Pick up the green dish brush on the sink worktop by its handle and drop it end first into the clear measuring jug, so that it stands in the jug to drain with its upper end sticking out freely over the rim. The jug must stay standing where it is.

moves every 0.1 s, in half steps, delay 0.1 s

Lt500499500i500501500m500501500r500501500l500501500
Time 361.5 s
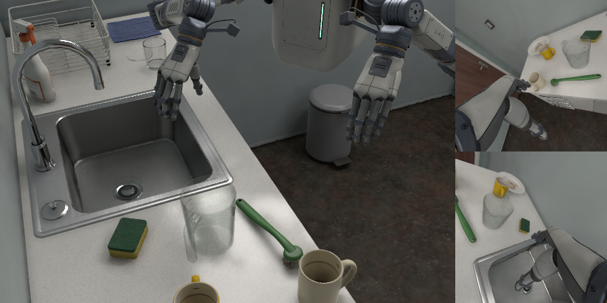C538 R469665507500600501448501414096t515488623i521606624m504606625r487607622l472604602e452642583 L563651463500600501551499586096t515512623i521394624m504394625r487393622l472396602e626642505

L488506502t500489501i500512501m500512500r500512500l500509505
L470514505500502500500i500513501l500508504
L448524506498506504500t500485501i500514501m500512500r500512500
L433534509496510505500t500487500i500512500m500512500r500512500l501510504
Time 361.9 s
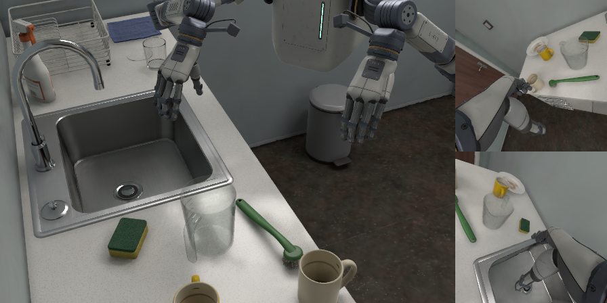C538 R469665507500600501448501414096t515488623i521606624m504606625r487607622l472604602e452642583 L558654464500600501552500585081t515502624i521406625m504404625r488404622l472404606e624643504

L425546512495514507500t500487500i500512500m500512500r500512500l500513502
L418554513493520510500t500495500i500509500m500512500r500512500
L418560513493522512500t500495500m500505500r500505500l500503500
L421566512492524514500t500501500i500500499m500501500r500504500l500501500
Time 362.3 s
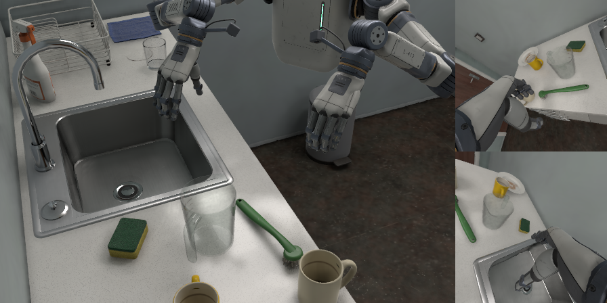C538 R469665507500600501448501414096t515488623i521606624m504606625r487607622l472604602e452642583 L541664466493600497562506578056t515490624i521419626m504418625r488418622l473418609e618649503

L425570512492524514500t500491500i500504500m500501500
L430574512491522511500t500497500i500501500m500502500l500502500
L434576511491522511500t500492500i500505500m500503500
L436580508492524514500t500501500i500499500m500501500
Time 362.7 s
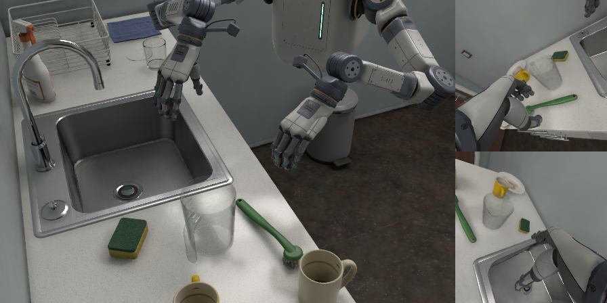C538 R469665507500600501448501414096t515488623i521606624m504606625r487607622l472604602e452642583 L525679469484598493574517565049t515485624i521422625m504420625r488420622l473418610e613659505

L443580506493520512500
L450580505494516508500
L460572503495510507500
L470562498498506504500
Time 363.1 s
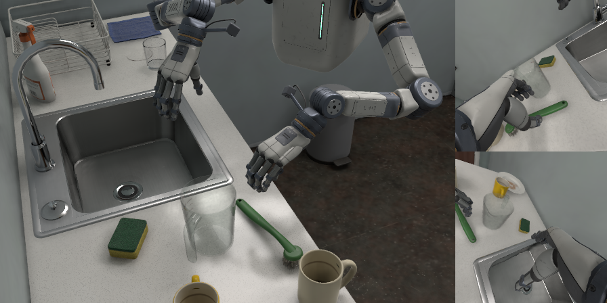C538 R469665507500600501448501414096t515488623i521606624m504606625r487607622l472604602e452642583 L513697471475597492581525553049t515485624i521421625m504420625r488420622l472418610e608668508

L479550498
L486538498
L492522499
L496512498
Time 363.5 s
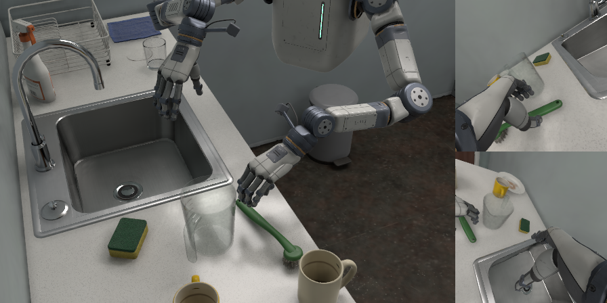C538 R469665507500600501448501414096t515488623i521606624m504606625r487607622l472604602e452642583 L508706470474596492582526552049t515485624i521421625m504420625r488420622l472418610e604672510

L500506500
L500504500
hold
hold
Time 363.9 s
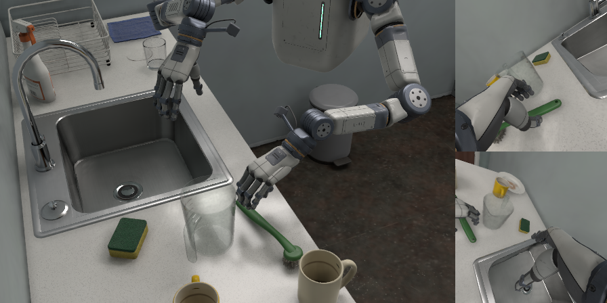C538 R469665507500600501448501414096t515488623i521606624m504606625r487607622l472604602e452642583 L508708470474596492581527552049t515485624i521421625m504420625r488420622l472418610e603673511

hold
L499512497502500496500
L496524494502500494500
L494534493503500493500
L492536494505500493500t500495500i500505500m500505500r500505500l500504500
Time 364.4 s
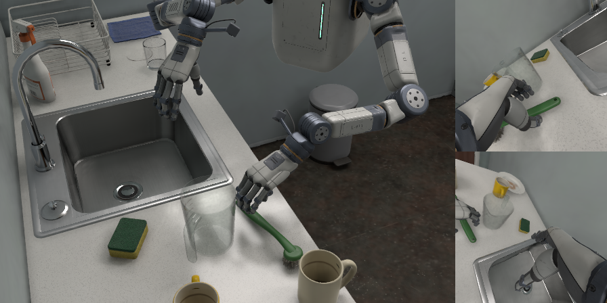C538 R469665507500600501448501414096t515488623i521606624m504606625r487607622l472604602e452642583 L508711470477597493582524552049t515485624i521421625m504420625r488420622l472418610e602673511

L493532495504502495500
L494528498i500505500m500505500r500505500
L496522498t500496500i500505500m500505500r500505500l500504500
L496516498t499500500i500501500m500501500l500505500
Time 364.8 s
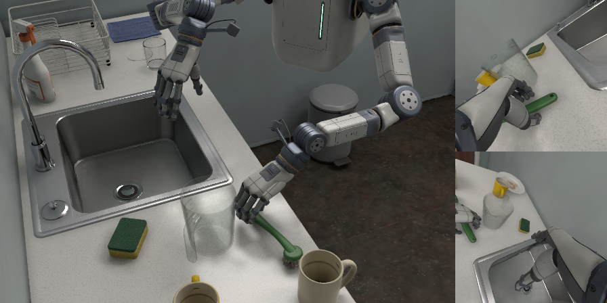C538 R469665507500600501448501414096t515488623i521606624m504606625r487607622l472604602e452642583 L506718469480598495583520552040t515481624i521426625m504426625r488425622l472422610e598674511

Lt500492498i500504499m500502499
Lt501481496i500509498m500504499
Lt502474493i500513497m500507498
Lt501481495
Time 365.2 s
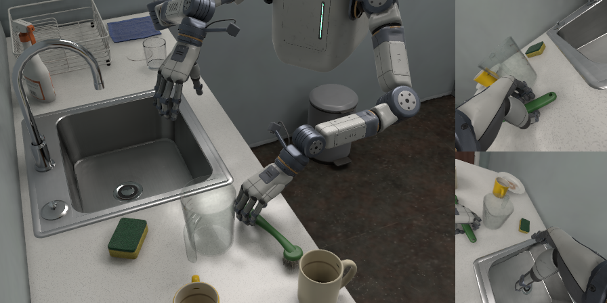C538 R469665507500600501448501414096t515488623i521606624m504606625r487607622l472604602e452642583 L506719469480598496583520552024t516470622i521433624m504429625r488429622l472427610e597674511

L500500500501500498500t499508502i500497501m500498501r500503500l500503500
L498502499508500486500t500504501i500501500m500500501r500506500l500506500
L494502498514500478500t501497500i499504500m500501500
L496502498510502482500t501493499m500503499r500499500l500499500
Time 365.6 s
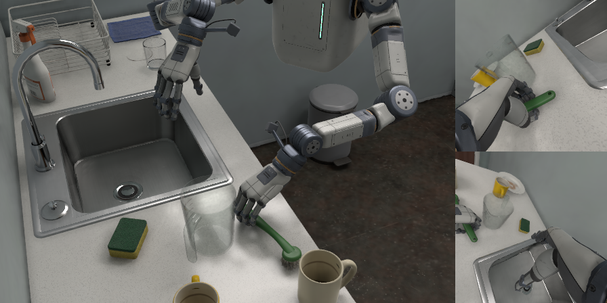C538 R469665507500600501448501414096t515488623i521606624m504606625r487607622l472604602e452642583 L506720469486599499584512552025t515471623i521432625m504430625r488432622l472431610e595674510

Lr500503500l500502500
Lt500496500i500503499r500502499l500503500
Lt500496499i500505499m500502500r500502499
Lt500488497i500509498m500504500r500502499
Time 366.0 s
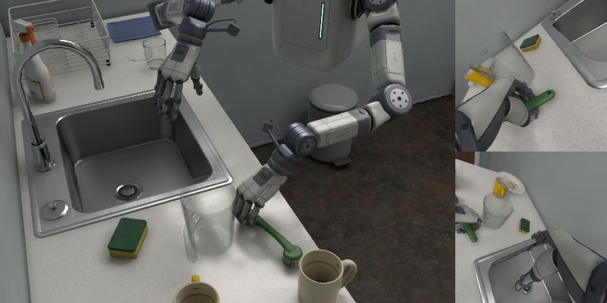C538 R469665507500600501448501414096t515488623i521606624m504606625r487607622l472604602e452642583 L506720469491600502585506552022t516470623i521433625m504432624r487434622l472433610e592671509

Lt501480493i500511497m500505499
Li500511497
Lt501479493i500513496m500506498l500502500
hold
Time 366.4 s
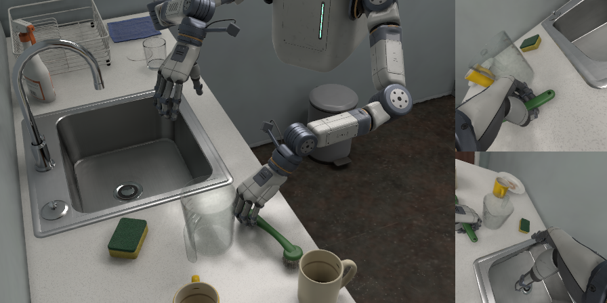C538 R469665507500600501448501414096t515488623i521606624m504606625r487607622l472604602e452642583 L506720469491600502585506552020t516468623i521434625m504433625r487434621l472435610e592672509

hold
L502492501507498505500
L506480502513498510500
L508466501518500514500
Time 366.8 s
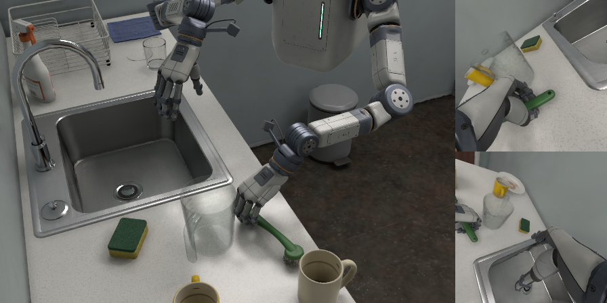C538 R469665507500600501448501414096t515488623i521606624m504606625r487607622l472604602e452642583 L506718469489599505585507553019t516468623i521434625m504434625r487434621l472436610e592671509

L511456500523500516500e522484490
L511446500526500522500
L511438500529498525500
L511426500529498525500
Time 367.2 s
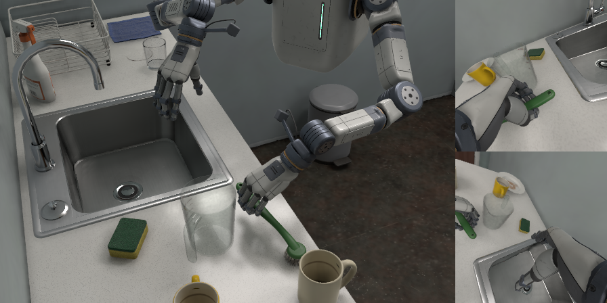C538 R469665507500600501448501414096t515488623i521606624m504606625r487607622l472604602e452642583 L508708470475594522583509554019t516468623i521434625m504434625r487434621l472436610e596669507

L507414499527498524500
L503402497525498523500
L502394496521496522500
L500392496517496520500
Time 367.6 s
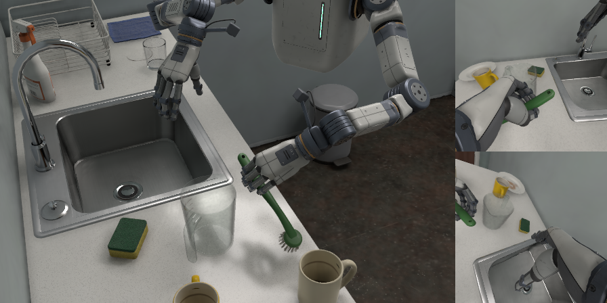C538 R469665507500600501448501414096t515488623i521606624m504606625r487607622l472604602e452642583 L508688470458582539580513558019t516468623i521434625m504433625r487434621l472436610e599666505

L497392497517496520500
L493392497517494522500
L488394497517494522500
L482396497515494521500
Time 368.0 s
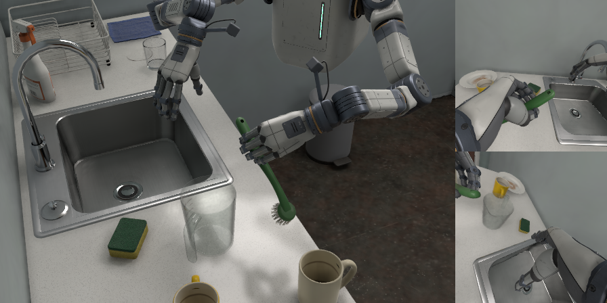C538 R469665507500600501448501414096t515488623i521606624m504606625r487607622l472604602e452642583 L507664469444569547575518564019t516468623i521434625m504434625r487434621l472436610e599662503

L476396496515494521500e480470485
L463404495514492523500
L450414494514492523500
L430438496514492523500
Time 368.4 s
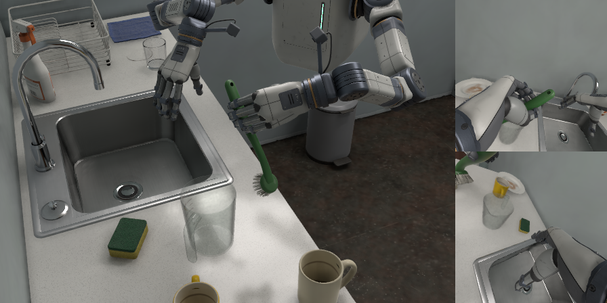C538 R469665507500600501448501414096t515488623i521606624m504606625r487607622l472604602e452642583 L500642468431552550568522570019t516468623i521434625m504434625r487434621l472436610e594656500

L415468495512490523500
L417494495510490522500
L430508496507490518500
L450514496505492513500
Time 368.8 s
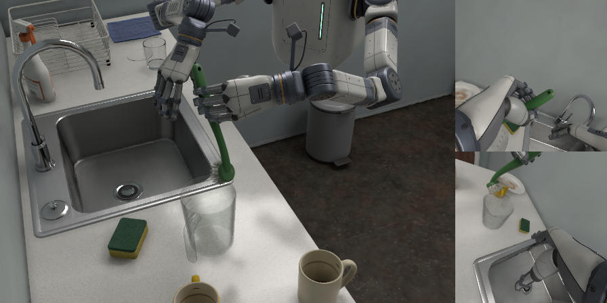C538 R469665507500600501448501414096t515488623i521606624m504606625r487607622l472604602e452642583 L482635467421536550560526576019t516468623i521434625m504434625r487434621l472436610e581655501

L464512498503494508500
L479508498502496505500
L490506498
hold
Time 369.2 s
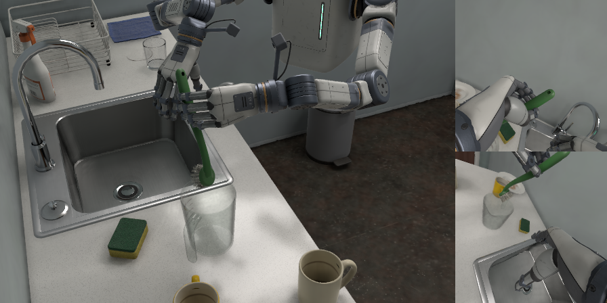C538 R469665507500600501448501414096t515488623i521606624m504606625r487607622l472604602e452642583 L475637467417530548555528579019t516468623i521434625m504434625r487434621l472436610e575657503

L500500500
hold
L500500500500500500500
L502502501
L504518500
L509536499
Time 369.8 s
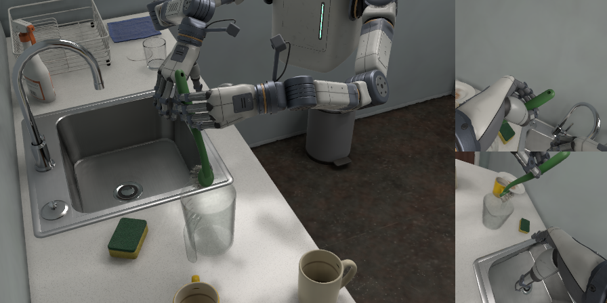C538 R469665507500600501448501414096t515488623i521606624m504606625r487607622l472604602e452642583 L475637467417530548555528579019t516468623i521434625m504434625r487434621l472436610e575658503

L510556498
L510570498498500499500
L508582497
L506586496498500499500t500479492m501507497r500501500
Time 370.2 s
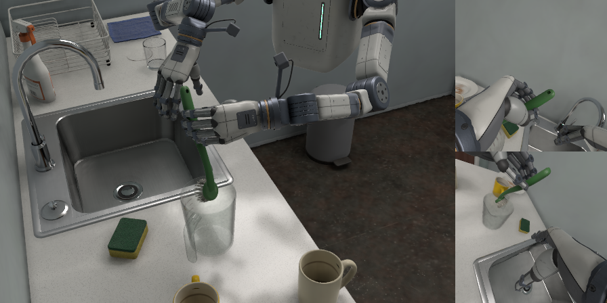C538 R469665507500600501448501414096t515488623i521606624m504606625r487607622l472604602e452642583 L477647466417530547555528579019t516468623i521434625m504434625r487434621l472436610e577664506

L502586494
L502578494
L502566494
L502554496
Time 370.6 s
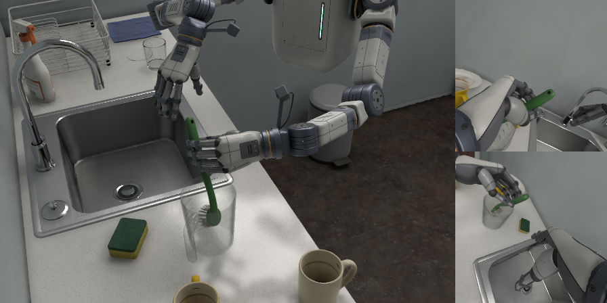C538 R469665507500600501448501414096t515488623i521606624m504606625r487607622l472604602e452642583 L478667465417531547555528578019t515468623i521434625m505434625r487433622l472436610e575670510

L501538498
L500528500
L500518500
L500510500
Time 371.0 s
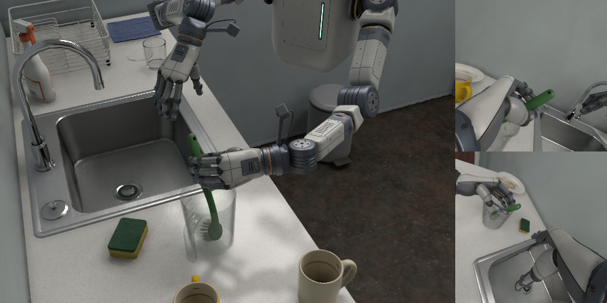C538 R469665507500600501448501414096t515488623i521606624m504606625r487607622l472604602e452642583 L478675465417531547555528578019t515468623i521434625m505434625r487433622l472436610e573672512

hold
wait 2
L500500500t500489497i500506499m500503499r500501500
Lt499500500i500501500m500501500r500501500
Lt500502500i500498500m500498500r500498500l500498500
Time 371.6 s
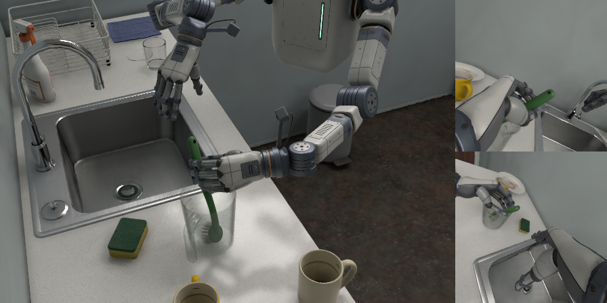C538 R469665507500600501448501414096t515488623i521606624m504606625r487607622l472604602e452642583 L478677465417531547555528578020t515469624i521433625m505433625r487433622l472436610e573672512

Lt500504500i500496500m500496500r500495500l500495500
Lt500509500i500491500m500491500r500492500l500489500
Lt500510500i500492500m500493500l501490500
Li500496500m500497500l500492500
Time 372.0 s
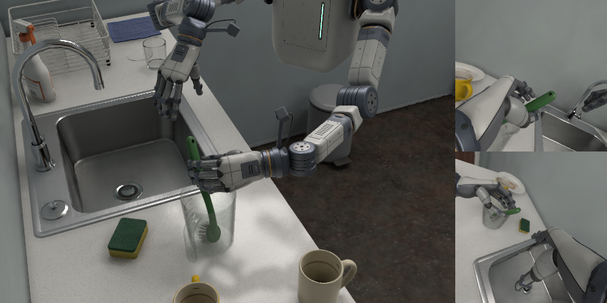C538 R469665507500600501448501414096t515488623i521606624m504606625r487607622l472604602e452642583 L478677465417531547555528578033t515475624i521427625m505427625r487428622l472429610e573672512

Lt500503500
L506498496t500511500i500491500m500490500r500489500l500488500
L520492489t500515500i500486500m499485500r500486500l500485499
L535482478r500486500
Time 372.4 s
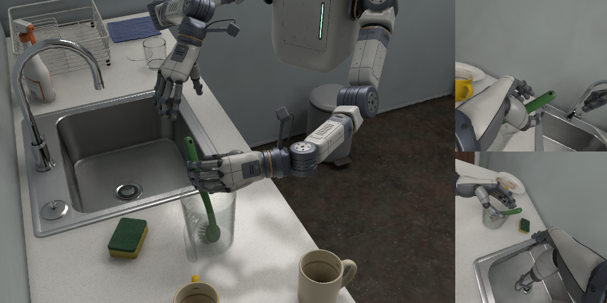C538 R469665507500600501448501414096t515488623i521606624m504606625r487607622l472604602e452642583 L479677464417531547555528578049t515485624i521421625m505421625r487420622l472417610e573672512

L549472471t500508500
L559462468m500498500e540484478
L564452466e543478475
L562446465
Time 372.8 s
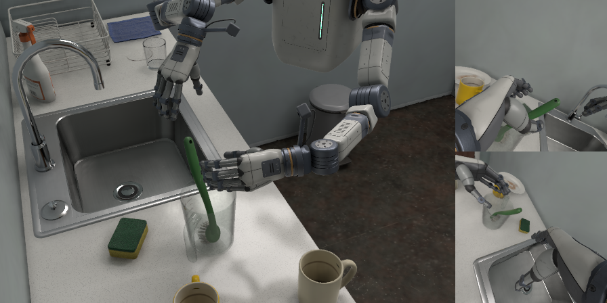C538 R469665507500600501448501414096t515488623i521606624m504606625r487607622l472604602e452642583 L490670458417531547555528579069t515496624i521411625m504411625r487410622l473409609e580670509

L551450472
L540456478
L530464485
L520476489
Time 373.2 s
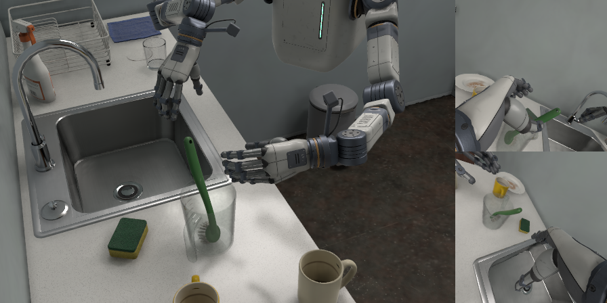C538 R469665507500600501448501414096t515488623i521606624m504606625r487607622l472604602e452642584 L501660452417531547555528578070t515496624i521411625m504411625r487410622l473409609e586665505

L509488495
hold
L500502500499500502500
L500502500
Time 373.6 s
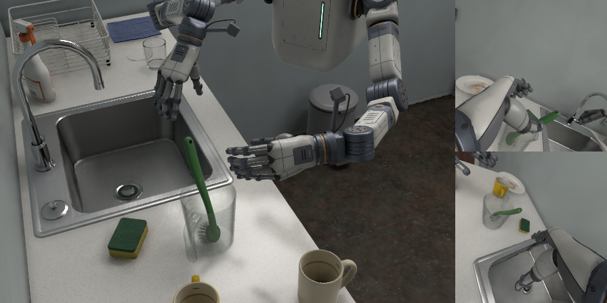C538 R469665507500600501448501414096t515488623i521606624m504606625r487607622l472604602e452642584 L503658451417531547555528578070t515496624i521411625m504411625r487410622l473409609e587664504

hold
hold
hold
hold
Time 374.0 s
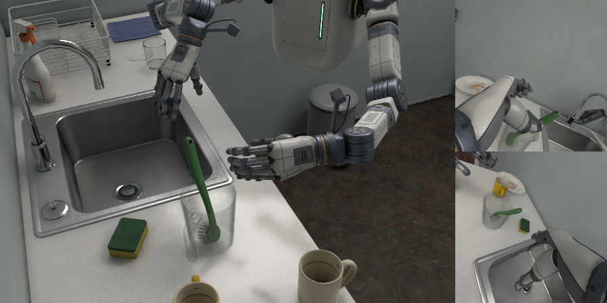C538 R469665507500600501448501414096t515488623i521606624m504606625r487607622l472604602e452642584 L503658451417530547555529578070t515496624i521411625m504411625r487410622l473409609e587664504

hold
hold
hold
hold
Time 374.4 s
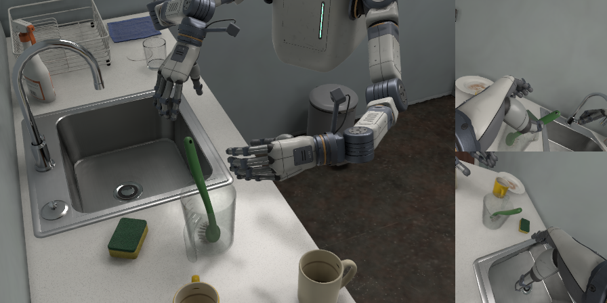C538 R469665507500600501448501414096t515488623i521606624m504606625r487607622l472604602e452642584 L503658451417530547555529578070t515496624i521411625m504411625r487410622l473409609e587664504

done
